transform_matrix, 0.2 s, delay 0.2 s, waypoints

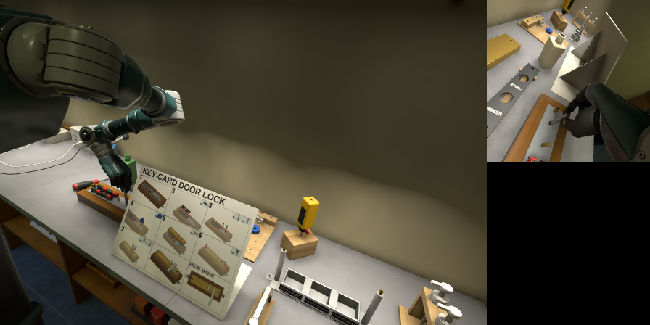R 374 25 120, -1 -5 -100, -36 -93 5, 0, tips 15 38 124, 17 56 125, 7 45 63, -10 43 56, -22 42 50. Base. Camera -308 -490 637, 90 10 -42, 17 -98 11
matrix: 0.931 -0.364 -0.011 0.374 -0.365 -0.930 -0.045 0.025 0.006 0.046 -0.999 0.120; gripper: 0.000; thumb: 0.015 0.038 0.124; index: 0.017 0.056 0.125; middle: 0.007 0.045 0.063; ring: -0.010 0.043 0.056; little: -0.022 0.042 0.050
base: 0.000 0.000 0.000

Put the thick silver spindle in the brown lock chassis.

matrix: 0.929 -0.369 -0.012 0.374 -0.369 -0.928 -0.040 0.025 0.003 0.042 -0.999 0.110; thumb: 0.018 0.049 0.120; index: 0.018 0.045 0.122; middle: 0.007 0.044 0.064; ring: -0.010 0.043 0.055; little: -0.021 0.042 0.051
